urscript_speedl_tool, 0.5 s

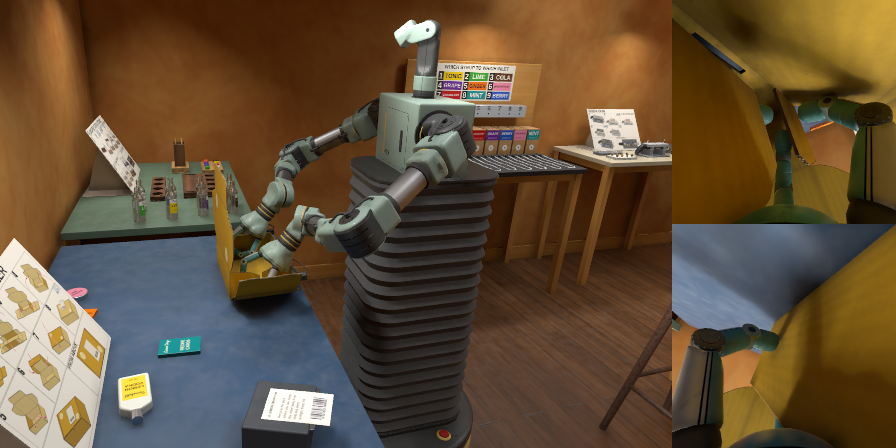R -300 627 1393, -62 75 -24, 36 0 -93, 6, tips 0 -14 131, 5 8 131, -7 8 130. L -203 631 1170, -61 75 -24, 37 0 -93, 27, tips 0 24 133, 17 -11 132, -17 -11 132. Base. Camera 660, 2 35 94, 100 -5 0

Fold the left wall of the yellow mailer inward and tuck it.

speedl(in_tool([0.000, 0.000, 0.000, 0.00, 0.00, 0.00]), a=5) # right
rq_move(245) # right
set_thumb([0.000, 0.000, 0.000]) # right
set_index([0.000, -0.002, 0.000]) # right
set_middle([0.000, 0.000, 0.000]) # right
speedl(in_tool([-0.048, 0.041, -0.123, 0.06, 0.87, 0.00]), a=5) # left
rq_move(176) # left
set_thumb([0.000, -0.004, -0.002]) # left
set_index([0.000, 0.000, 0.000]) # left
set_middle([0.000, 0.000, 0.000]) # left
set_base([0.000, 0.000, 0.000])
